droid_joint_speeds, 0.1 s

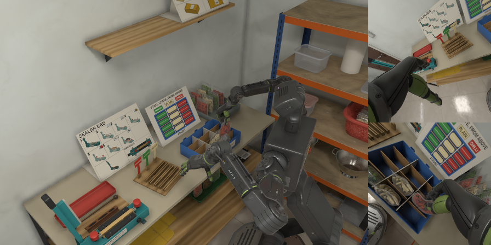R joints 92 68 -91 116 76 -70 49, 446 -269 149, -23 7 -97, 97 5 -23, 2, tips 15 37 125, 21 54 125, 5 54 125, -10 40 66, -21 39 59. L joints 50 113 -16 131 106 -74 33, 308 360 344, 0 0 -100, -100 0 0, 96, tips 15 12 123, 21 -106 124, 4 -106 125, -13 -107 122, -28 -104 102. Torso joints 401. Base. Camera -142 1234 1361, 40 -69 -60, -88 -48 -4

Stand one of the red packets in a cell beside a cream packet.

[-0.31, 0.03, -0.07, -0.18, 0.01, 0.39, -0.14, 1.00, 0.000, 0.000, 0.000, 0.000, 0.000, 0.000, 0.000, 0.000, 0.000, 0.000, 0.000, 0.000, 0.000, 0.000, 0.000, 0.00, 0.00, -0.01, 0.00, 0.00, 0.00, 0.00, 0.00, 0.000, 0.000, 0.000, 0.000, 0.000, 0.000, 0.000, 0.000, 0.000, 0.000, 0.000, 0.000, 0.000, 0.000, 0.000, 0.000, 0.000, 0.000, 0.00]
